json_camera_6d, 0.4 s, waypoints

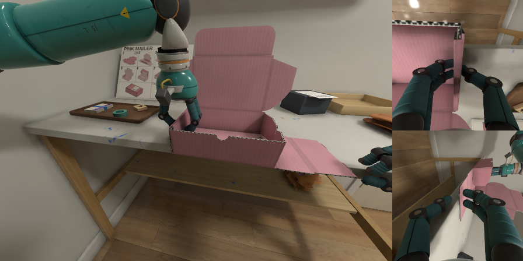R 322 76 233, -85 17 50, -39 -85 -36, 20, tips 0 -19 145, 12 18 147, -12 18 147. L -38 -3 343, 3 81 58, -97 -12 21, 3, tips 0 9 142, 12 -11 144, -12 -10 144. Base. Head 12 28. Camera 987, 0 -88 -47
{"right": {"position": [0.322, 0.076, 0.233], "rotation": [-0.367, 0.495, -0.788, -0.386, -0.852, -0.355], "gripper": 0.020, "thumb": [0.000, -0.019, 0.145], "index": [0.012, 0.018, 0.147], "middle": [-0.012, 0.018, 0.147]}, "left": {"position": [-0.038, -0.003, 0.343], "rotation": [-0.236, 0.573, -0.785, -0.971, -0.116, 0.207], "gripper": 0.003, "thumb": [0.000, 0.009, 0.142], "index": [0.012, -0.011, 0.144], "middle": [-0.012, -0.010, 0.144]}, "base": [0.000, 0.000, 0.000], "head": [0.210, 0.487]}

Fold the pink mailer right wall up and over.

{"right": {"position": [0.318, 0.076, 0.236], "rotation": [-0.367, 0.494, -0.788, -0.384, -0.852, -0.355], "gripper": 0.020, "thumb": [0.000, -0.019, 0.146], "index": [0.012, 0.018, 0.147], "middle": [-0.012, 0.017, 0.147]}, "left": {"position": [-0.038, 0.004, 0.346], "rotation": [-0.236, 0.568, -0.789, -0.972, -0.119, 0.205], "gripper": 0.000, "thumb": [0.000, -0.012, 0.131], "index": [0.012, 0.006, 0.136], "middle": [-0.012, 0.012, 0.132]}, "base": [0.000, 0.000, 0.000], "head": [0.211, 0.486]}
